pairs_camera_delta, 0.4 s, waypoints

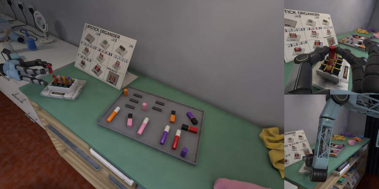R -495 -140 780, 96 -10 24, 25 65 -72, 14, tips 0 -18 175, 30 94 176, 0 19 177, -30 102 174. Camera 581, 8 -76 -65

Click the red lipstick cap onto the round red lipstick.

position x=+1 y=+1 z=+10 rotation rx=-0.1 ry=-0.2 rz=-0.2 grip=-14 thumb thumb_x=+0 thumb_y=+20 thumb_z=-9 index index_x=+0 index_y=+3 index_z=-1 middle middle_x=+0 middle_y=-33 middle_z=-16 ring ring_x=+0 ring_y=+6 ring_z=-4
